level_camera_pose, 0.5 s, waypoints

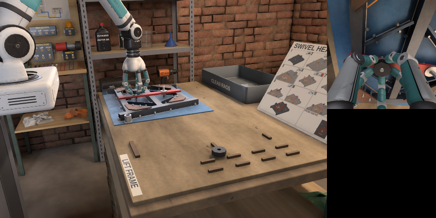R -138 323 1190, -1 100 0, 89 1 -46, 37, tips 0 -25 147, 25 -9 147, 16 22 147, -15 22 147, -25 -8 147. Base. Camera 394, -1 33 94, 100 4 0
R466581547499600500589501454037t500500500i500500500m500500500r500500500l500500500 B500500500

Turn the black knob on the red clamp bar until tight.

R466581548500600499536499407018t500529481i462516470m474468471r522465469l539509472
